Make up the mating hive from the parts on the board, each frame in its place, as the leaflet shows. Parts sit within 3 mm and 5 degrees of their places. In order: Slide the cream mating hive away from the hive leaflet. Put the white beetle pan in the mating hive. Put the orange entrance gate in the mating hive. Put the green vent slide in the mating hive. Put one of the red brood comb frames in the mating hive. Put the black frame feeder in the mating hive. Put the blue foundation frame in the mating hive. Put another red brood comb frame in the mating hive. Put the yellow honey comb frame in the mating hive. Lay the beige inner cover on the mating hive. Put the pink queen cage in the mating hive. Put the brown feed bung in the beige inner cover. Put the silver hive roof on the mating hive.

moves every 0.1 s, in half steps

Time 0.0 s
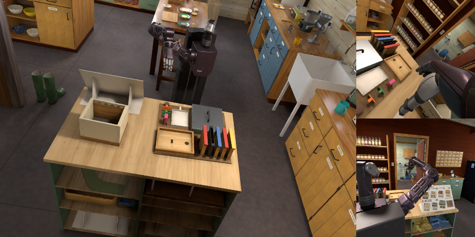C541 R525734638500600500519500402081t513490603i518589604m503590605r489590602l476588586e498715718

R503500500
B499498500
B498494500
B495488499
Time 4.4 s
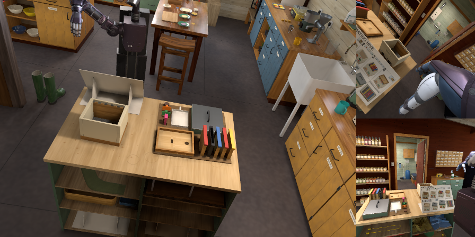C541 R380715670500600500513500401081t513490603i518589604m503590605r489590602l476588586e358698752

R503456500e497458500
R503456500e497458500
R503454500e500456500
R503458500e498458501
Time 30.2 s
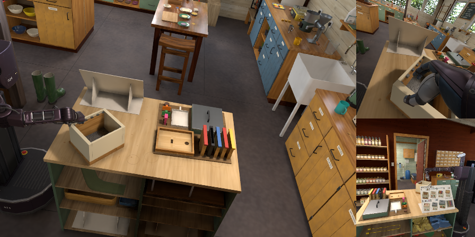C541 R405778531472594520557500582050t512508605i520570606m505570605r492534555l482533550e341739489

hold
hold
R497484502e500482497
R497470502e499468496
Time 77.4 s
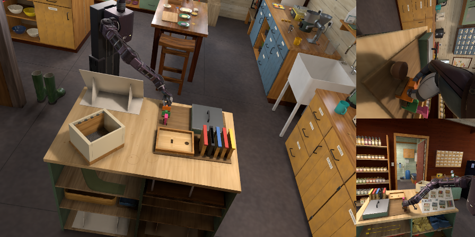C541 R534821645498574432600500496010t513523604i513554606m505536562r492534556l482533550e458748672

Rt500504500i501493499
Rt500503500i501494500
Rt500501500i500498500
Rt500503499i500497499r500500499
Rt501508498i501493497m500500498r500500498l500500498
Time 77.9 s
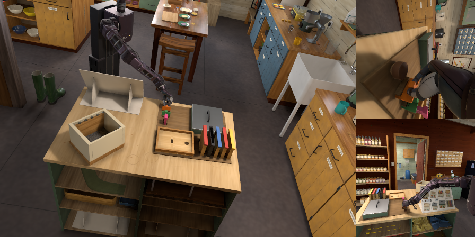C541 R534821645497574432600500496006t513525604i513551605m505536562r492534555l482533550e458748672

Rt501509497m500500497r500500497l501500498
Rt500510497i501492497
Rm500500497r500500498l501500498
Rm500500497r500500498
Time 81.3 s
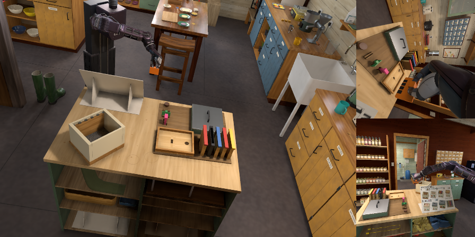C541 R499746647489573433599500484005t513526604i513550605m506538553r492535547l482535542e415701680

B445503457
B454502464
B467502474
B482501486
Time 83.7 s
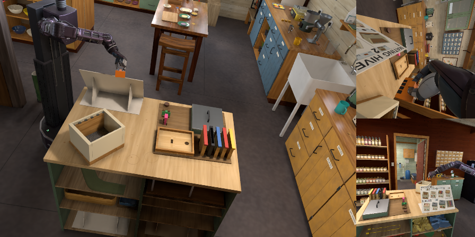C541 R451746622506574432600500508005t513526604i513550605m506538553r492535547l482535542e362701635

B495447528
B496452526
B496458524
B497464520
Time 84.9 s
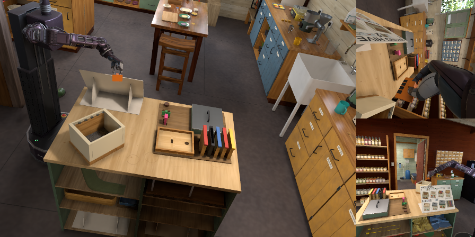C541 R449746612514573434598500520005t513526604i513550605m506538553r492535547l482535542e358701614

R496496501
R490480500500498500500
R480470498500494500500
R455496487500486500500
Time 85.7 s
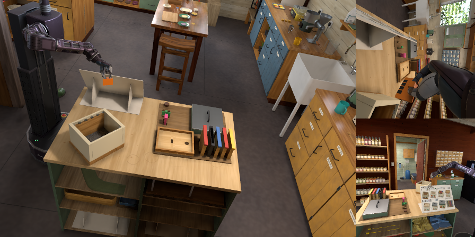C541 R435752606524574437594499535005t513526604i513550605m506538553r492535547l482535542e340706599

R434582458501472502500e416556454
R448580447501472502500e429560464
R458582434502474503500e438560472
R471580424504474502500e456550483
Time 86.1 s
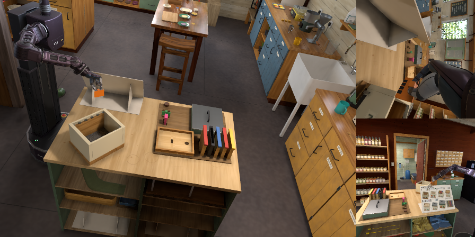C541 R423768596535575443585500552005t513526604i513550605m506538553r492535547l482535542e326718591

R481576424503474500500e478536492
R489572430502478499500e494538495
R493566439499482498500e499554496
R495572451500486500500
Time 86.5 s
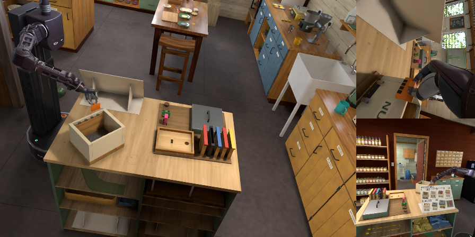C541 R420785580544576452575499566005t513526604i513550605m506538553r492535547l482535542e323727590

R493584462500488500500
R494586476500490500500
R497572490
R498546501
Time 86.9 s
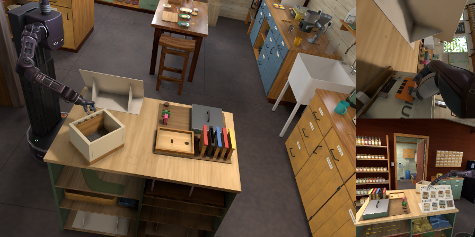C541 R419802574546577455571499571005t513526604i513550605m506538553r492535547l482535542e325742591

R498520504
R498504504499500498500
hold
hold
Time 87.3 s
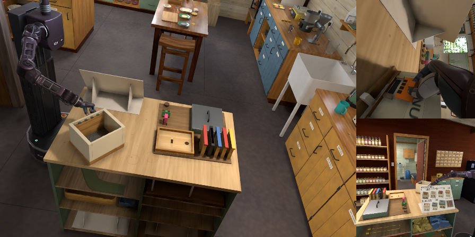C541 R419805574547576455571498571005t513526604i513550605m506538553r492535547l482535542e325744592

R504500502496500498500
R509502498494500495500
R510506497494500495500
R508508497494500495500
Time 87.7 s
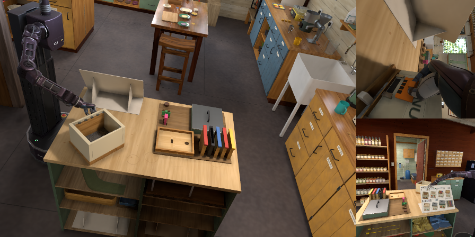C541 R421805573549573453571499571005t513526604i513550605m506538553r492535547l482535542e326745592

hold
hold
hold
hold
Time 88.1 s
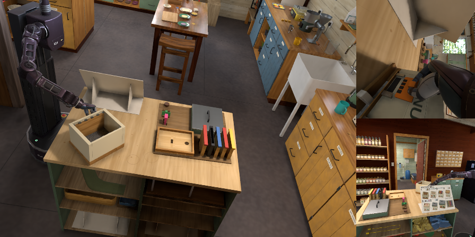C541 R421806572550572451571499571005t513526604i513550605m506538553r492535547l482535542e326746592

R500502503
R500506503499500498500
R498508504
R498506504498500497500
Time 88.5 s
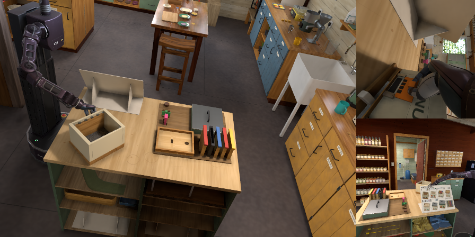C541 R421807572550571451571499571005t513526604i513550605m506538553r492535547l482535542e326748593

R500506503
R500508503
hold
hold
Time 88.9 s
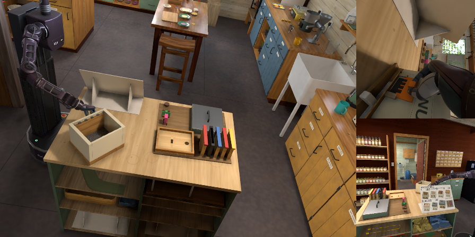C541 R421809572551571451571499571005t513526604i513550605m506538553r492535547l482535542e326749593

R500498503499500498500
hold
hold
hold
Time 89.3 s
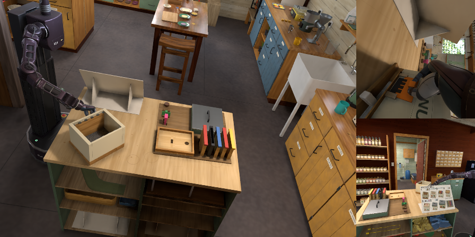C541 R421809572551570450571499571005t513526604i513550605m506538553r492535547l482535542e326750593

R500508503504500505500
R501518502506500508500
R501522502506500508500
R500520503505500506500
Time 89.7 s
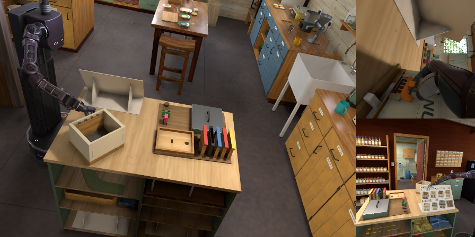C541 R422812572549573452571499571005t513526604i513550605m506538553r492535547l482535542e328751594

R497514502
hold
hold
R500498503
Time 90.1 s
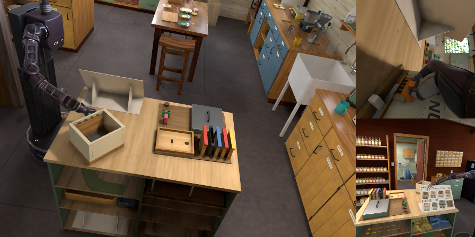C541 R421814572547575454571499571005t513526604i513550605m506538553r492535547l482535542e329752595

hold
Rt501504499i501496499
Rt500501500i500500501
Rt500498500i500502500
Rt500496500i500504500
Rt500496500
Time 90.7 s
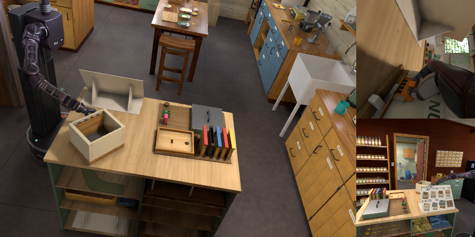C541 R421814572547575454571499571008t513524604i513553605m506538553r492535547l482535542e329752595

Ri500504500
Rm500499504r500500501l500499501
Rt500499500i499502500m500500505r500499505l500498504
Ri499502500m500500505r500499504l501497504
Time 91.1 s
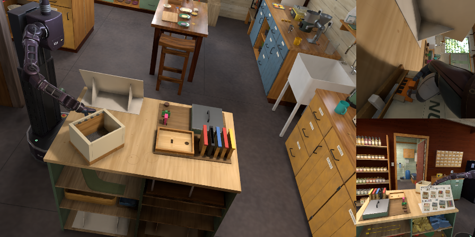C541 R421814572547575454571499571013t513521604i513557605m506537556r492535549l481534544e329752595

Rl501499505
R495488506i500501500r500500502
R487470515m499500502
R482444519r500500502l500500502e471444479
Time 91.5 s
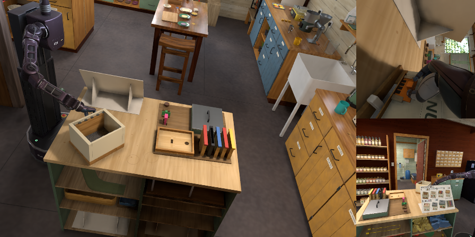C541 R420812573547575454571500571014t513521604i513558605m506537559r492534552l482533548e327750593

R482418519e473426478
R485398517m500500502r500500502
R487390515
R488388514r500500502
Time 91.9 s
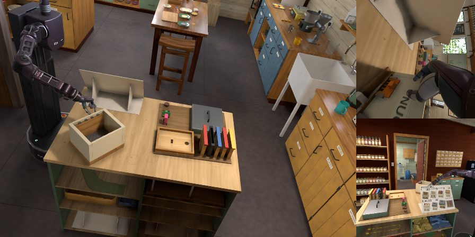C541 R417794576547575453571499571014t513521604i513559605m505537561r492534554l482533550e321735590

R488388514m500500501
R489390516e469454499
R489388516e474458500
R489390516e476464501
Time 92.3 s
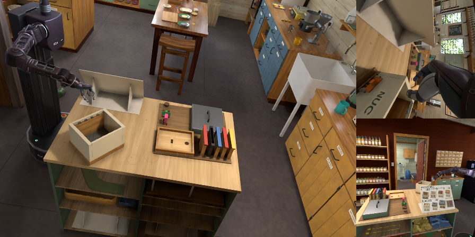C541 R415771578547575453571499571014t513521604i513559605m505537562r492534556l482533550e315725589

R490396513e481472502
R491408512e487474503
R493430508
R496456508
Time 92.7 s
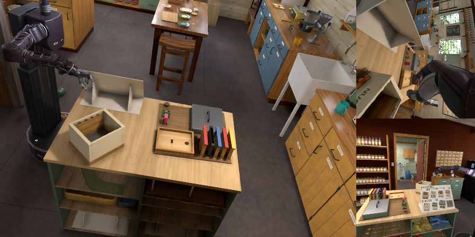C541 R413753580547575454571499571014t513521604i513559605m505537562r492534556l482533550e312720589

R498480504
R500494503
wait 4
R501500504
hold
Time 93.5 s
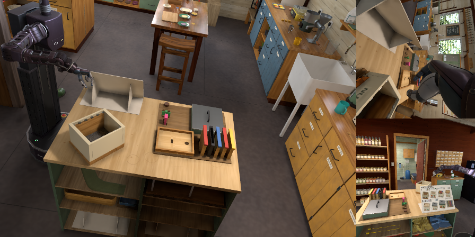C541 R413750581547575454571499571014t513521604i513559605m505537562r492534556l482533550e312719589

hold
hold
B500502498
B501508494
B502517487
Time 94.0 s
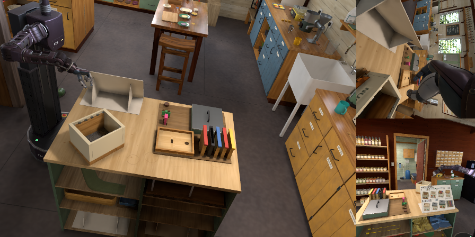C541 R412751580547575453571499570014t513521604i513559605m505537562r492534556l482533550e312719590

B504527479
B505536472
B507544466
B508551460
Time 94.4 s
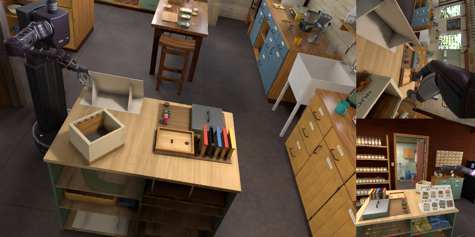C541 R409750587543575449577499564014t513521604i513559605m505537562r492534556l482533550e310719603

R501500502 B510557455
B511563450
B512567447
B512569445
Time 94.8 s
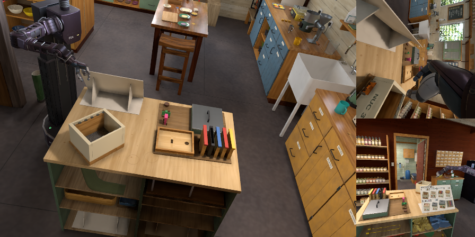C541 R404750595535575444585499552014t513521604i513559605m505537562r492534556l482533550e308719625

B512572443
B512572444
B513572443
B513570444
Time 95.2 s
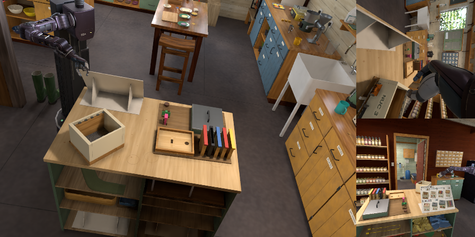C541 R400750605526575439592499539014t513521604i513559605m505537562r492534556l482533550e310719652

B512566448
B510562452
B509556456
B508550460
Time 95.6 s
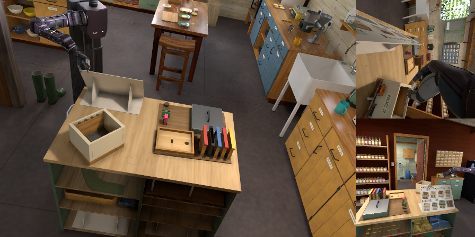C541 R398750617517575436597499524014t513521604i513559605m505537562r492534556l482533550e315719674

B507543465
B505535472
B504526480
B502517487
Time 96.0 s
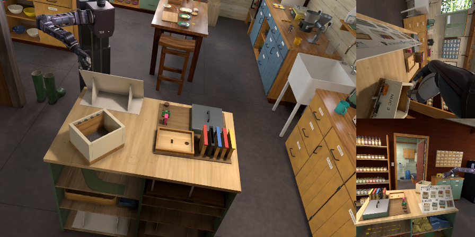C541 R398750622512575435599500517014t513521604i513559605m505537562r492534556l482533550e320719687

B501508495
B504506504
B511512514
B520522525
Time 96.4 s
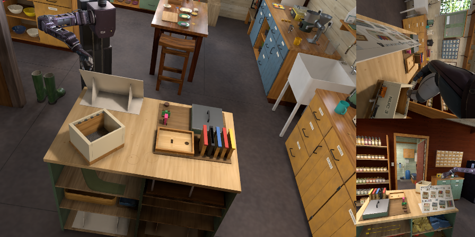C541 R404750622513575435598499519014t513521604i513559605m505537562r492534556l482533550e325719687

B528532535
B535541544
B539547551
B542550554
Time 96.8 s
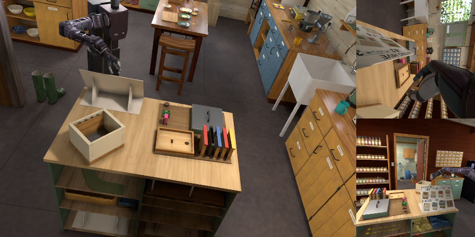C541 R444751623520575437595500530014t513521604i513559605m505537562r492534556l482533550e358719678

B543551555
B542550554
B539547552
B535542546
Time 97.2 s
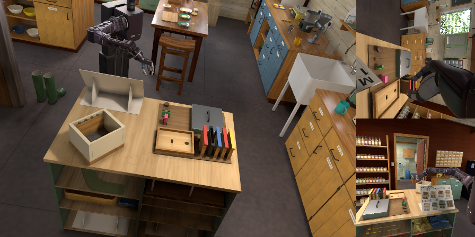C541 R501751633530575441589500546014t513521604i513559605m505537562r492534556l482533550e402719673

B529534537
B521524527
B512515516
hold
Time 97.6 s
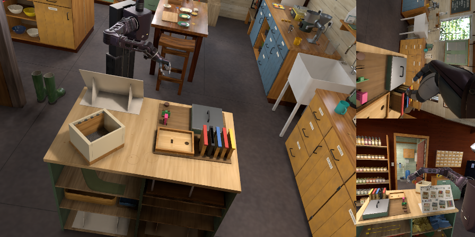C541 R524751641534575443586500552014t513521604i513559605m505537562r492534556l482533550e426719674

hold
hold
hold
hold
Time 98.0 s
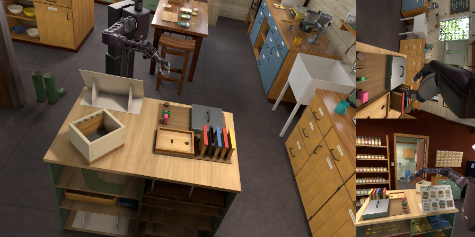C541 R522751640534575444586499551014t513521604i513559605m505537562r492534556l482533550e426719674

hold
hold
hold
hold
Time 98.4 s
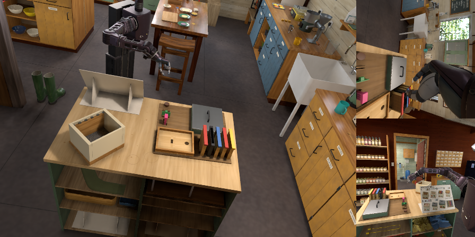C541 R522751640534575444586499552014t513521604i513559605m505537562r492534556l482533550e426719674

hold
R506520501500506500500t500498500i500501500
R510542500500512500500
R515568496498518501500
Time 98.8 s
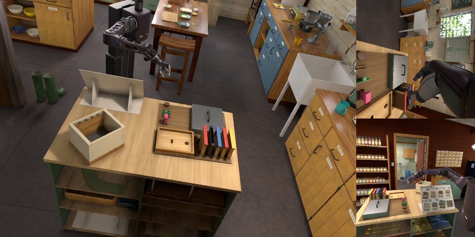C541 R523755640532575442588499548016t512520604i513559605m505537562r492534556l482533550e427720674

R519584492497522500500
R522600493497526500500
R522604493499528498500
R522604493499528498500
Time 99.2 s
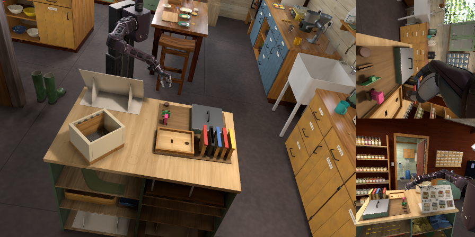C541 R527776637520575437595500530017t512519604i513560605m505537562r492534556l482533550e434724672

R521602491497528500500
R523602490497530500500
R523602490497530500500
R521600491499528498500
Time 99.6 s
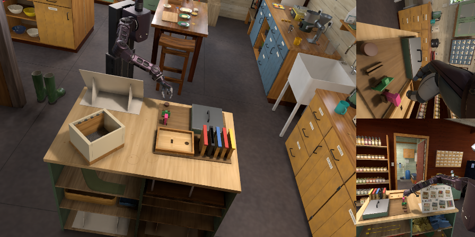C541 R532797635507574433599500511017t512519604i513560605m505537562r492534556l482533550e444736672

R518590491497526500500e553558509
R515572493497520500500
R512552496497514500500
R504526499500508500500
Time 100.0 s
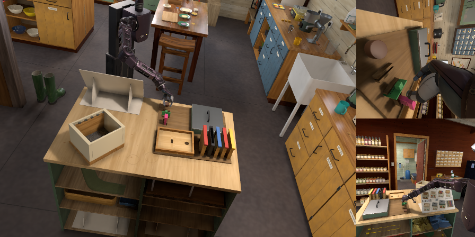C541 R534811634499574432600500498017t512519604i513560605m505537562r492534556l482533550e453746674

hold
hold
hold
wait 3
R498496501
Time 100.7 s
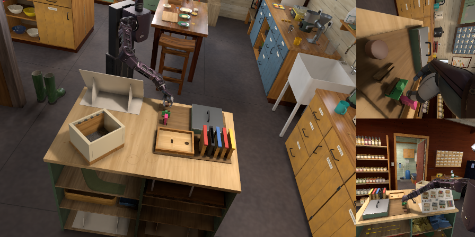C541 R534811633498574433600500497017t512519604i513560605m505537562r492534556l482533550e454747674

hold
hold
hold
R499512493
R499526486
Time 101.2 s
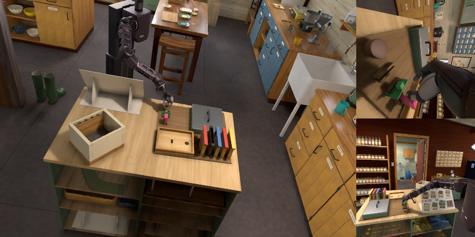C541 R534811633498574433600500497017t512519604i513560605m505537562r492534556l482533550e454747674

R499534486497502500500
R499534488
R499532496
R498524501500500500500
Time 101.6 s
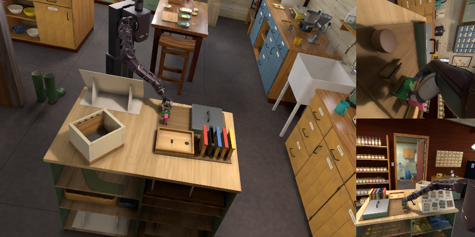C541 R534819630498573432600500496017t512519604i513560605m505537562r492534556l482533550e457752676

R500514503
hold
hold
Rt500505500i500495500
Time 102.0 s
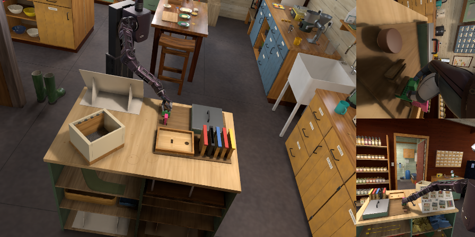C541 R534821630498573432600500496017t512519604i513560605m505537562r492534556l482533550e457753677

hold
Ri500495500
Rt500504500i500494500
Ri500495500
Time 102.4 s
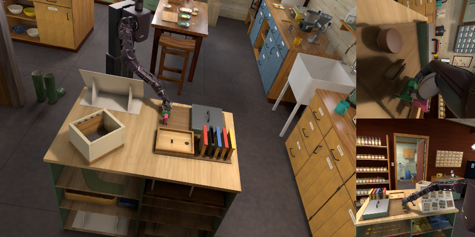C541 R534821630498573432600500496009t513524604i513554606m505537562r492534556l482533550e457753676

Rt500503500i500494500
Rt500499500i500498499
Rt500504499i501494498r500500499
Rt501509497i502491496m500500497r500500497l500500498
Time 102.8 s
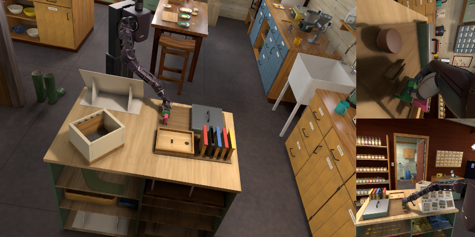C541 R534821630498573432600500496007t513524605i513551606m505537562r492534556l482533550e457753676

Ri501492497l501500498
Rt501509498
Rm500500497r500500498l501500498
Rr500500498
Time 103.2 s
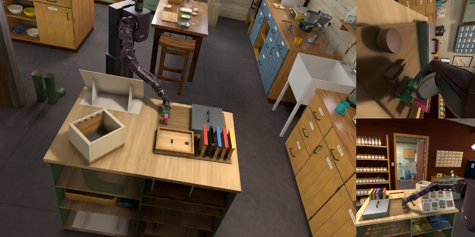C541 R534821630498573432600500496005t513526604i513550605m505537559r492534553l483533548e457753676

Rm500500497r500500498l500500498
Rr500500498l500500498
Ri501492498m500500498r499500498
R500486503
R500466503m500500498r500501498l500501498
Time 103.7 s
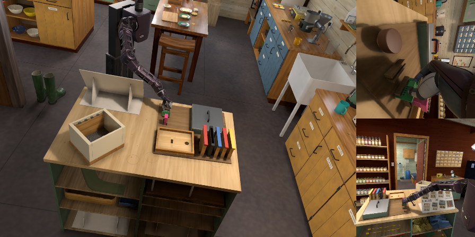C541 R534821630498573432600500496005t513526604i513550605m505537555r492534550l482533545e457753676

R500442503
R500418503
R500402503m500501498r500501499l500501499e478436484
R498394501
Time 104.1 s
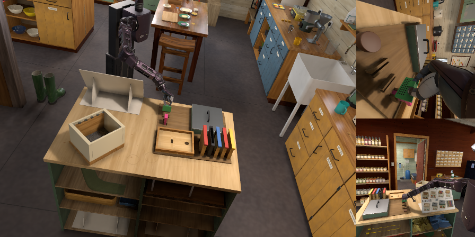C541 R534806630498573432600500497005t513526604i513550605m505538554r492535548l482534543e453744673

R498392501
R500392503
R500390503
R500390503
